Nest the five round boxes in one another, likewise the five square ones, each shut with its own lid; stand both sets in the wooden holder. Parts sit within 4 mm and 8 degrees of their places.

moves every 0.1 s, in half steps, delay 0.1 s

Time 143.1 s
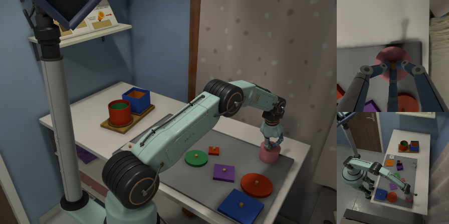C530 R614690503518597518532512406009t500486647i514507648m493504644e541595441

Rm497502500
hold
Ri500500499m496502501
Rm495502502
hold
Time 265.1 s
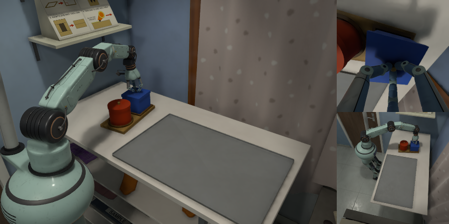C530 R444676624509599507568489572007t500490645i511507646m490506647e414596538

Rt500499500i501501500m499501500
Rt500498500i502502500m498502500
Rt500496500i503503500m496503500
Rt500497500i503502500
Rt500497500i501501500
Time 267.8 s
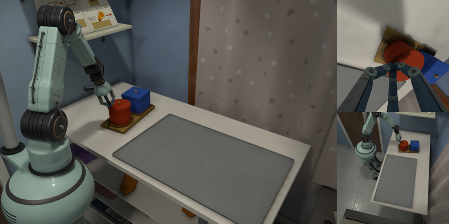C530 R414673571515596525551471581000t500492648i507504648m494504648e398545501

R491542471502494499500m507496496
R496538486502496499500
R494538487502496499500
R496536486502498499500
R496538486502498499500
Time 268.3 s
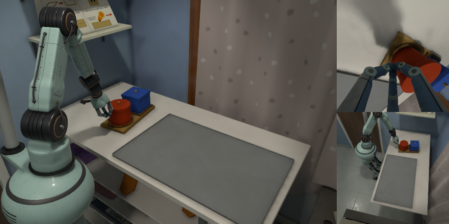C530 R412684564514595529546468583000t500492647i507504647m494503648e399547503

R496544491502498499500
R495548494
R496546495m506497497
R496538497
R499528498t500504498
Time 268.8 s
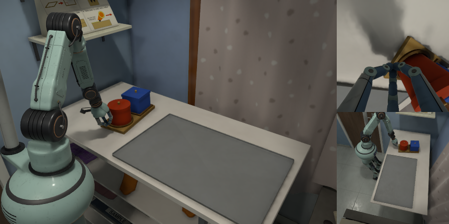C530 R411695561514594529545467583000t500492647i507504647m494503648e400554512

R499516498
hold
Ri495497497m506497496
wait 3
Rm506498497
R501500502
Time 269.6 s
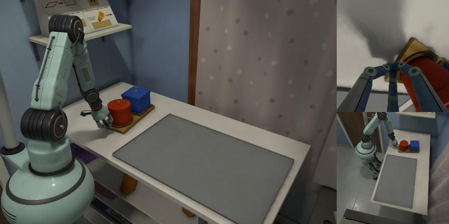C530 R410699561515594530545467583000t500492647i507504647m494504647e400556515

hold
R500500500
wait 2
R500510500
R501522497m505497497
R502532499
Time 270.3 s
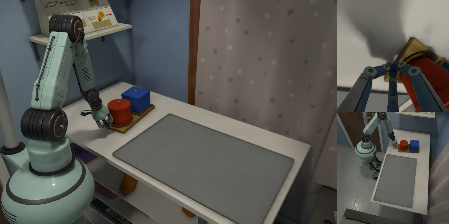C530 R410699561515594530545467583000t500492647i507504647m494504647e400557516

R504534503
R507528510
R509518515t500503498m505498497
R509508515
R508502516
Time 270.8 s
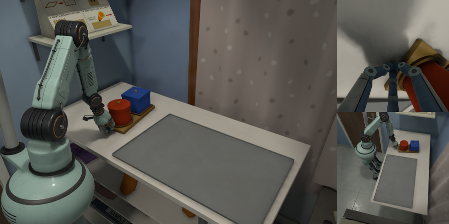C530 R412706562515594530545467583000t500492647i507504647m494504647e402563522

R508500516t500503498
R508500516i496497497
R511500524501500497500
R517500532
R522500543
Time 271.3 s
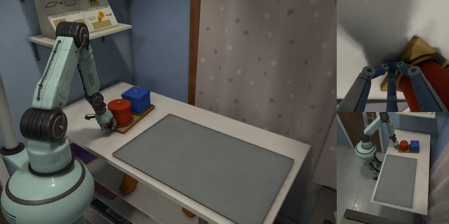C530 R413707566515594529545467583000t500489648i507499645m494499646e403564523

R526500550m505505499
R522500543t500506497
R522502543m505504499
R521500541i496502499
R522500543m504504499
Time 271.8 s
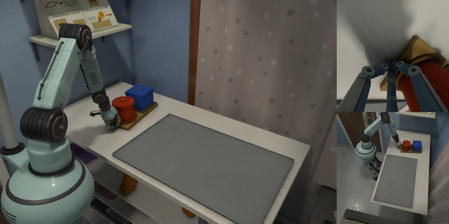C530 R418707575515594530545467583001t500489648i507499645m494499646e405567525

R521500541t500505497m504505499
R517500532
R512500521
hold
hold
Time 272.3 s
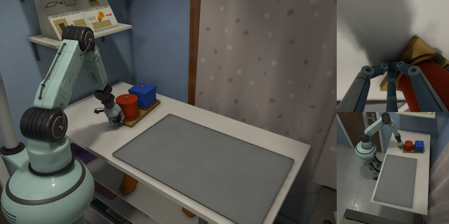C530 R422707582515594530545467583000t500489647i507499645m494499645e406569526

hold
hold
hold
hold
hold
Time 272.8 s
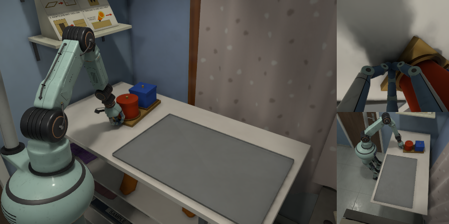C530 R422707583515594530545466583000t500489647i507501646m494501646e407569526

hold
hold
R493498490
R485496474
R474492450t500499500i499501501m499504501
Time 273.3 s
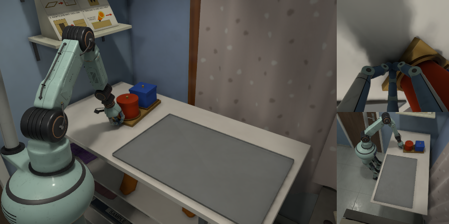C530 R422707581515594530545466583000t500490646i507502646m494503646e406569526

R466484436t500492500i507506501m491508501
R463470431t500480500i517511500m481513500
R464456433t500481500i518511500m481511500
R471440443m487507500
R479428455t500496500i506504500m495502500
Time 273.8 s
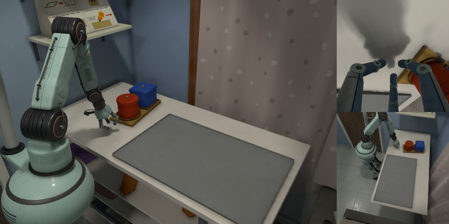C530 R413698565516594530544466583038t500472646i522512647m477515647e401559518

R486430471
R492436484t500501500m500499500
R496446491
R497454495i499500500m501499500
R499466498t500501500m501499500
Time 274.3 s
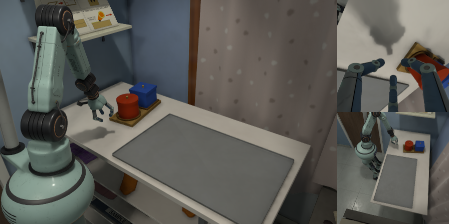C530 R410680559515594530544466583043t500470646i525515647m474516647e397545500

R500482500m501499500
Rt500501500i499499500m501498500
hold
Rm500499500
hold
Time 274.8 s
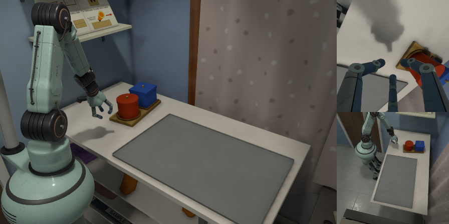C530 R410677559515594530544466583040t500471646i524514647m476514647e397542496

hold
hold
hold
hold
hold
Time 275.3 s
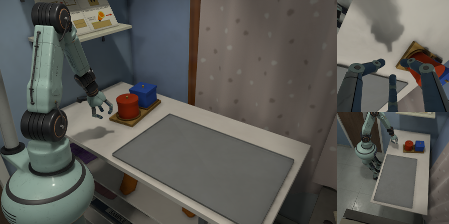C530 R410677559515594530544466583040t500472646i524514647m476514647e397542496

hold
hold
hold
hold
hold
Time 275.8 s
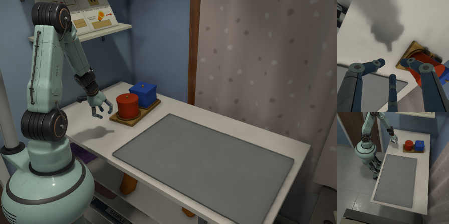C530 R410677559515594530544466583040t500472646i524514647m476514647e397542496

done
